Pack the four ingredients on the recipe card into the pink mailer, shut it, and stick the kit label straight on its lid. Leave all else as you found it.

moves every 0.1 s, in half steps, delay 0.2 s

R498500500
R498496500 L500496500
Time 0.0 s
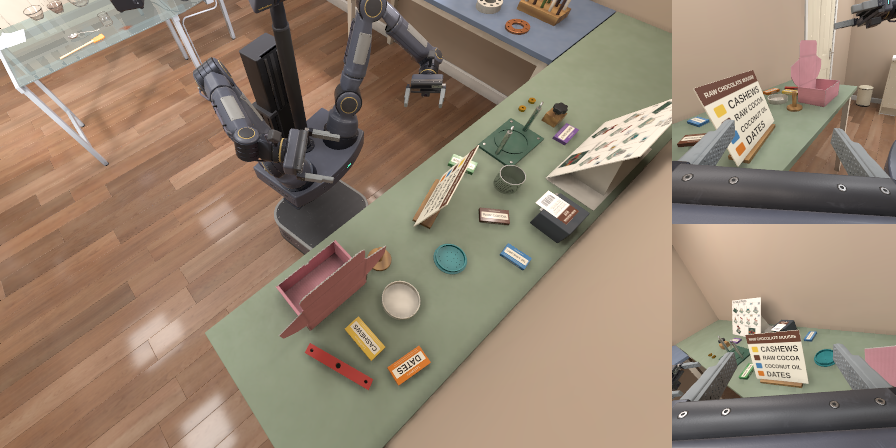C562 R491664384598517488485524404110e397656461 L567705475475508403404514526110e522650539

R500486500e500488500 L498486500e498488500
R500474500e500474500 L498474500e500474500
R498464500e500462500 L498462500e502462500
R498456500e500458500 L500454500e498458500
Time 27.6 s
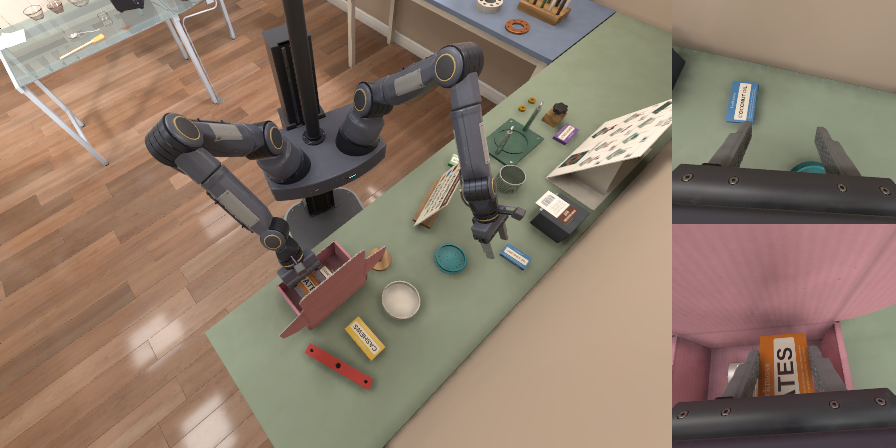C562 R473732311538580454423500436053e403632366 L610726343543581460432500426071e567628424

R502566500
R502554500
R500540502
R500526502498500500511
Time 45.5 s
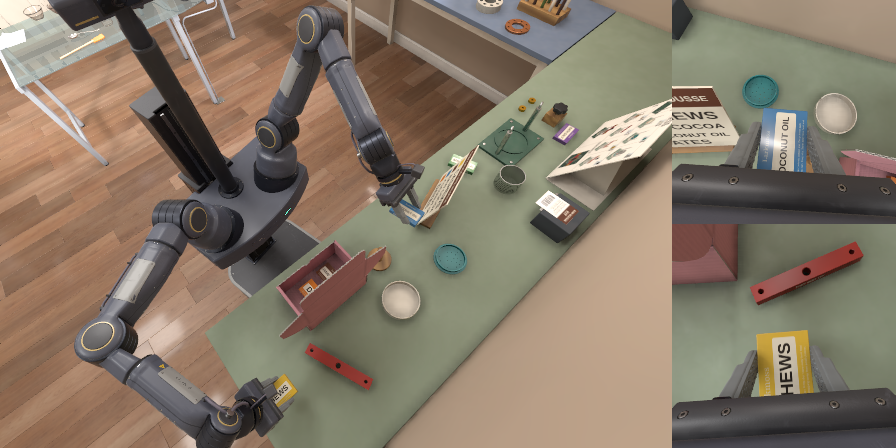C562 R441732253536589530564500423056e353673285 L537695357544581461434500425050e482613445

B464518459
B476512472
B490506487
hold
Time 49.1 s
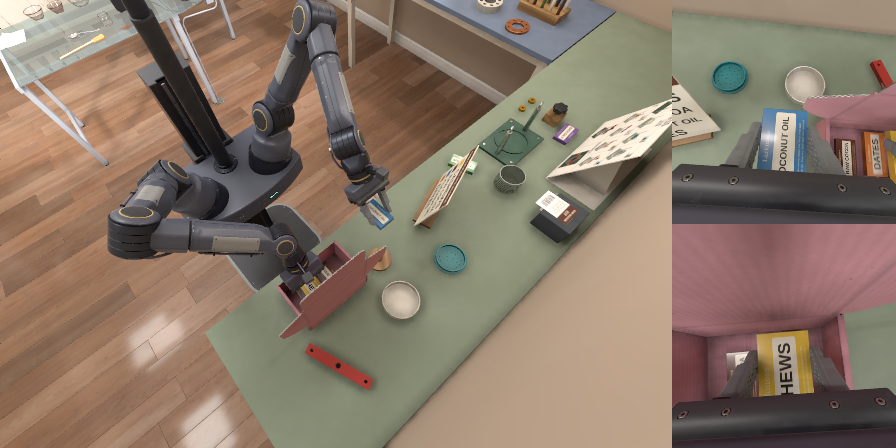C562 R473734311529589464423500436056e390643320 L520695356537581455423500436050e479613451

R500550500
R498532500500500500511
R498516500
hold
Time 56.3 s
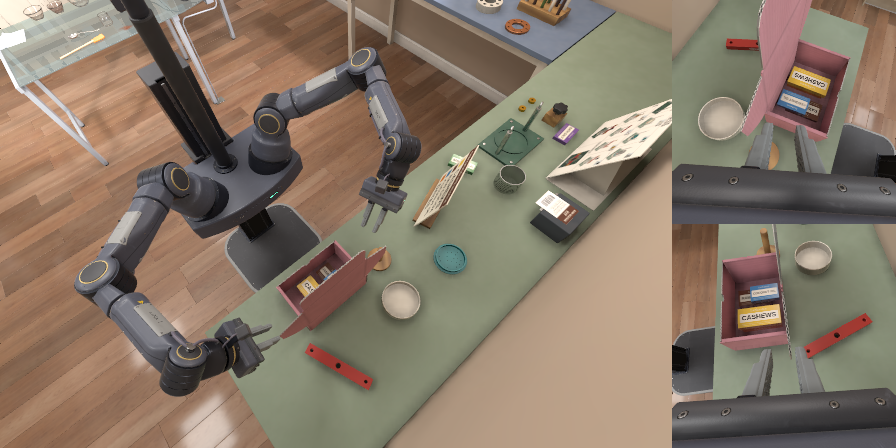C562 R450699279548579538562501421025e359666304 L513694347464579450418499557024e513650454

L545524472500528500500
L529518481500518498500
R498498502 L516508491500510498500
hold
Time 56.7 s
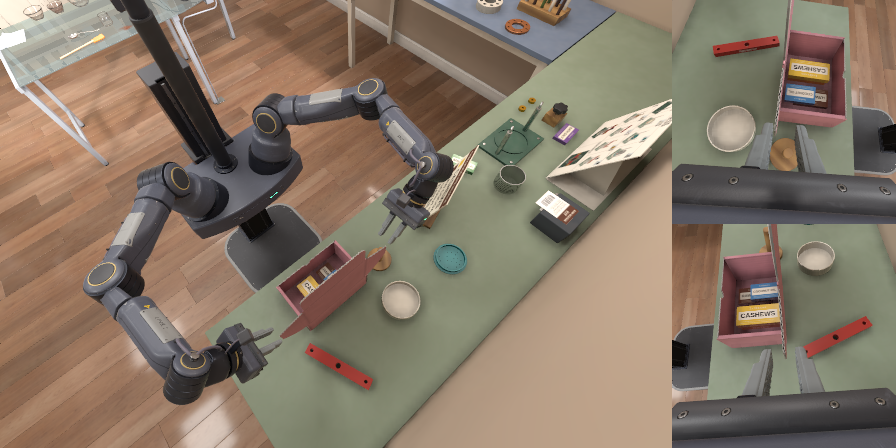C562 R451700278547579540564500423025e363667304 L523699341453578459434500575024e516662437

hold
hold
R508512510 L492512494
R517526515 L484526487
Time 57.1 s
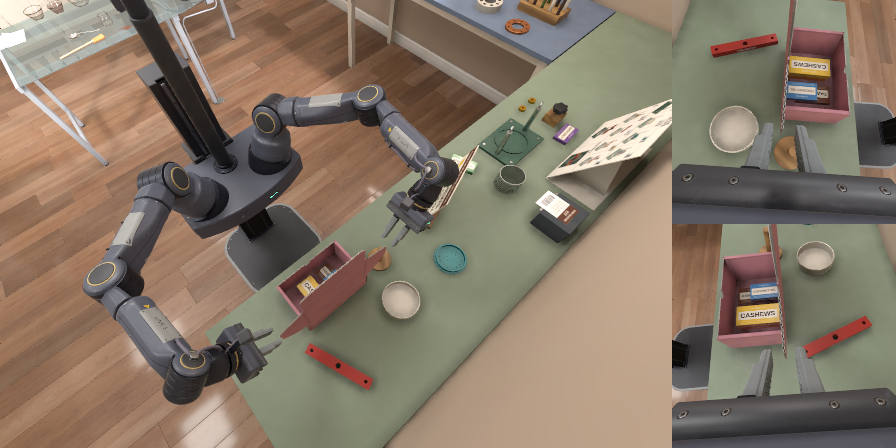C562 R451700278547579540564500423025e363667304 L524700340453579461436500577024e516663432

R519534519 L477532485
R519534519498500500494 L475532485500500500494
R517528517 L480528487
R515524515 L484526489
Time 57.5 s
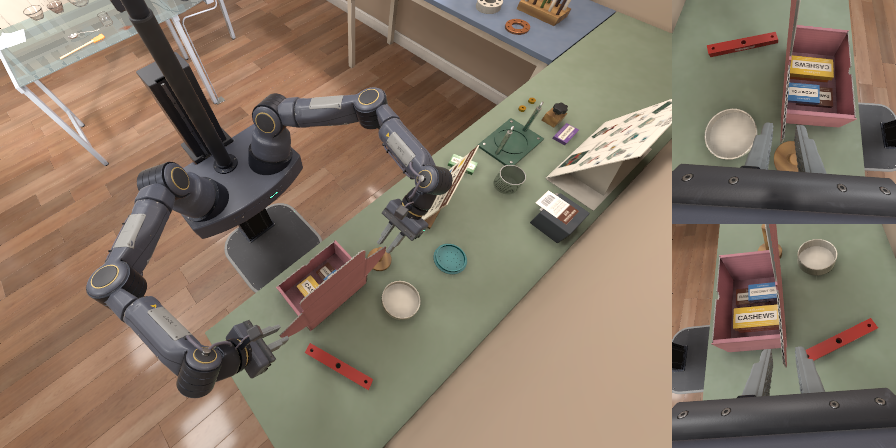C562 R454706281547579540564500423025e363670303 L521705337453579461436500577024e516665432

R508514510 L490514494
L496504500498500500494
R498498502500500500494
L498498502500500500496
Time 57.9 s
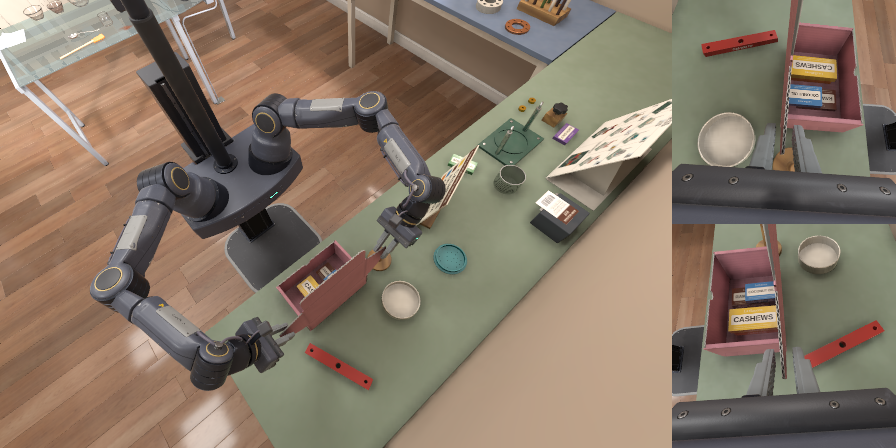C562 R457710283547579539564500423019e363672303 L518710335453579461436500577013e517668431

R498498502500500500496
L498498502500500500497
R498498502500500500497 L500498502
hold
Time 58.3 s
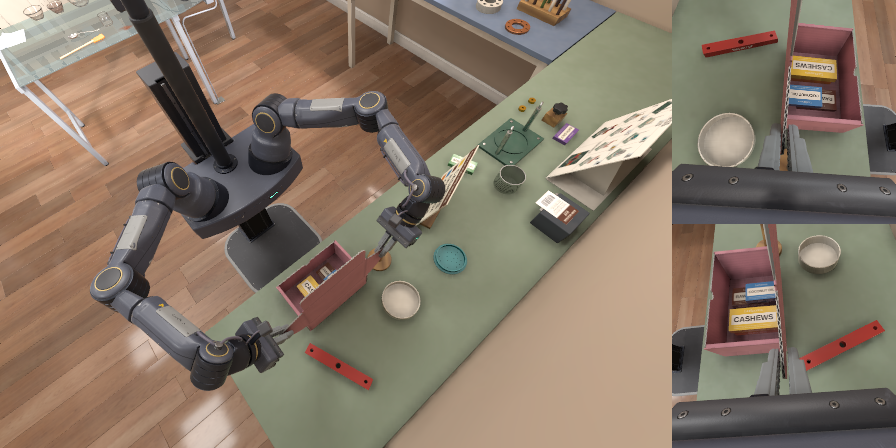C562 R457710283547579539564500423009e364672303 L518710335452579461436500577002e517668431

R500498502500500500497
L498498504500498500497
R496498504500508498500 L496498506500492500500
R494498508500516498504 L492498508500484500500
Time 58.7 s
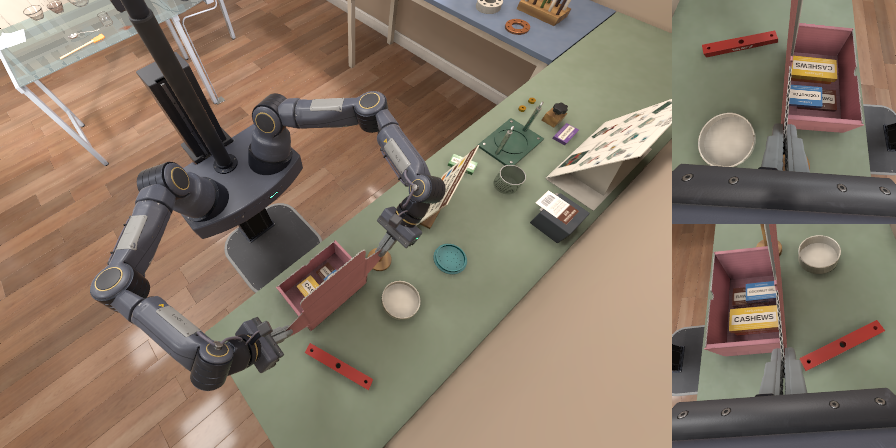C562 R457710283547579539564500423002e364672303 L518710335453579460436500577002e517668431

R490498512500526500500 L488498510500474500504
R491496516500534500500 L486498512500466500500
R491496518500536500500 L484498513500464500500
R493496518500538500500 L484498513500462500500
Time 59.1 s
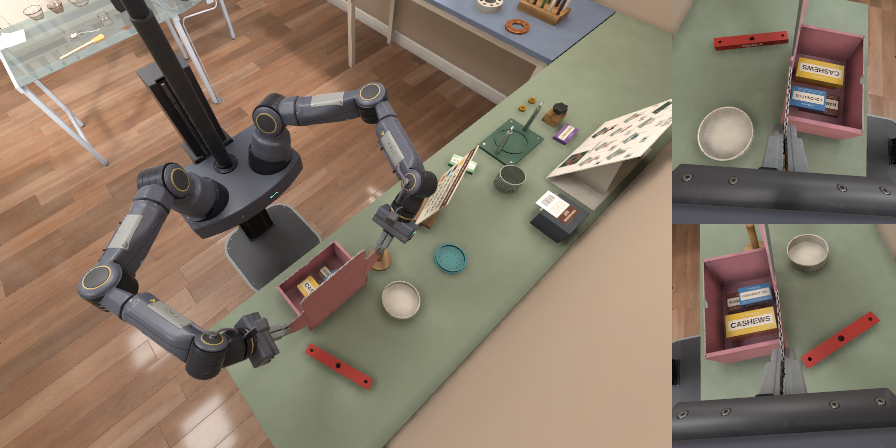C562 R455710285554579530549500413002e354669304 L517710336461579452423500563002e518664440

R493498518500538500500 L482498511502462500500
R495498518500538500500 L482498509502464500500
R495498518500538500500 L482498509502462500500
R497496520500538500500 L480498507500462500500
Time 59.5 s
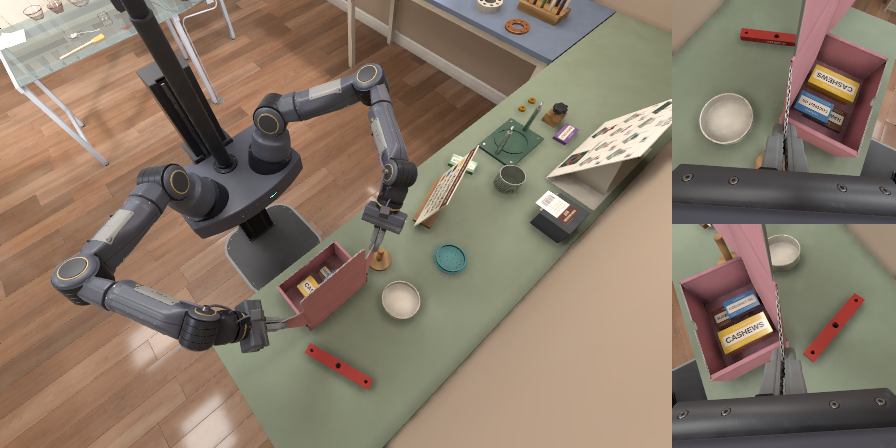C562 R454710289560579514522500403002e345662307 L513710338476578443408500539002e516655449

R499498520500538500500 L480498507500462500500
R499498520500538500500 L480498505502464500500
R501498520500536502500 L482498503502464500500e455428480
R503496520500538502500 L480498501502462500500e447426470
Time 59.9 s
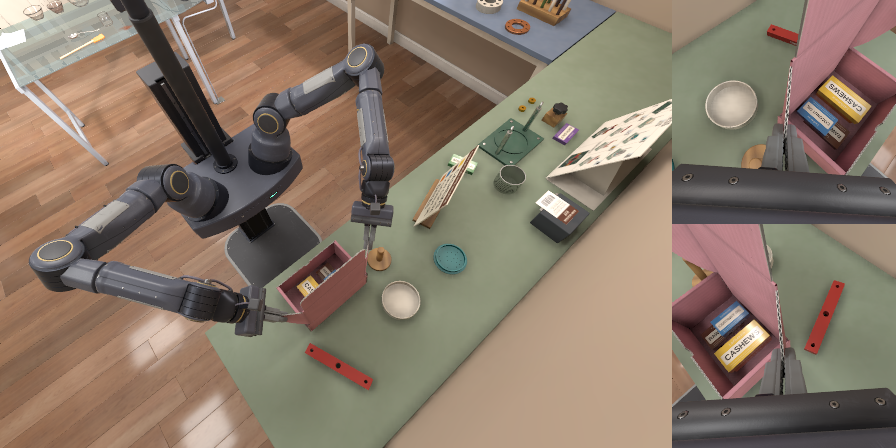C562 R454710293562578496494500400002e342650312 L510710339493578438401500512002e509642451

R503498520500538500500 L480498501502462500500e443432464
R505498520500536500500 L480500499502462500500
R507496518500536502500 L480500499502462500500
R509496518500538502500 L482500497502464500500
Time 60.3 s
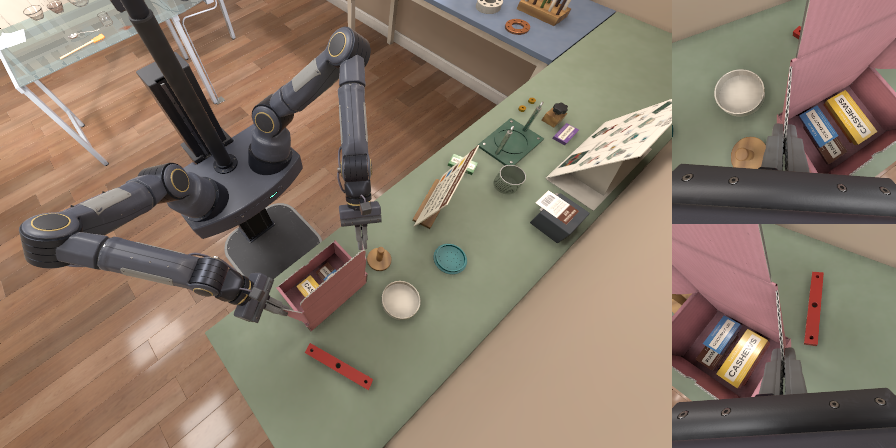C562 R454710296558578479466500406002e348634321 L506710339510578439401500483002e497627444

R509498518500538500500 L482500495502464500500
R509498518500538500500 L482500495500464500500
R511498516500538500500 L482500493500462500500
R511498516500536498500 L482500493500462500500
